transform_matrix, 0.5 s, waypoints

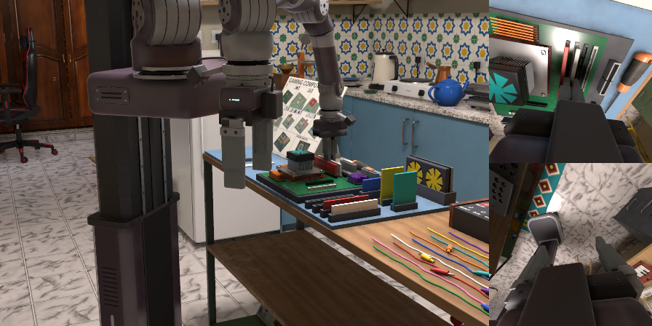R 291 -377 296, 0 0 -100, 0 -100 0, 94. L 150 628 79, 0 0 -100, 71 71 0, 6. Base. Camera 608 -1157 512, -37 90 -24, 92 38 -1
right matrix: 1.000 0.000 -0.001 0.291 0.000 -1.000 0.000 -0.377 -0.001 0.000 -1.000 0.296; gripper: 0.094
left matrix: -0.709 0.705 -0.001 0.150 0.705 0.709 0.004 0.628 0.004 0.003 -1.000 0.079; gripper: 0.006
base: 0.000 0.000 0.000

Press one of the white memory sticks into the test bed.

right matrix: 1.000 0.000 -0.001 0.291 0.000 -1.000 0.001 -0.377 -0.001 -0.001 -1.000 0.296
left matrix: -0.709 0.703 -0.051 0.153 0.705 0.707 -0.048 0.630 0.002 -0.070 -0.998 0.079; gripper: 0.000
base: 0.000 -0.001 -0.001
